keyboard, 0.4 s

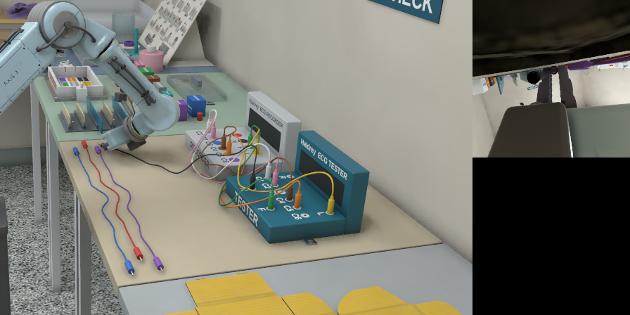R -269 645 1663, -67 62 41, -51 1 -86, 11. Base. Camera 659, 3 37 93, 100 -8 0

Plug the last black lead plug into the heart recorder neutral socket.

> d11 r51 w2 k1 q4 l9 x11
